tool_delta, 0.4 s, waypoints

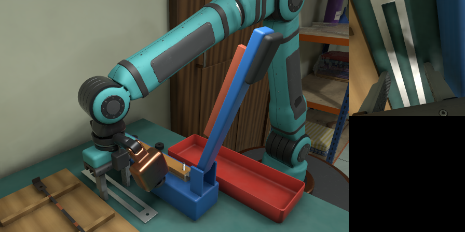R -142 429 501, 0 100 0, 68 0 73, 53. Camera 442, 0 43 90, 100 0 0

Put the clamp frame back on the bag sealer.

R500500501500500500479
